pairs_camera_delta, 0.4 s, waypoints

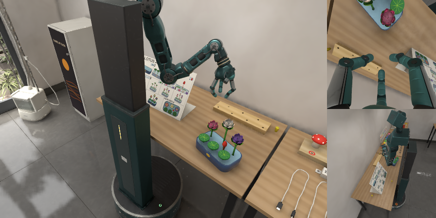R 295 -81 1092, -1 81 59, -77 -38 51, 45, tips 0 -31 152, 26 15 153, -26 15 152. Base. Camera 845, 1 -80 -61

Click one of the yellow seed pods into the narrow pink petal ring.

position x=-9 y=-90 z=+125 rotation rx=+0.5 ry=-15.5 rz=-8.2 grip=-1 thumb thumb_x=+0 thumb_y=+0 thumb_z=+0 index index_x=+0 index_y=+0 index_z=+0 middle middle_x=+1 middle_y=-1 middle_z=+0
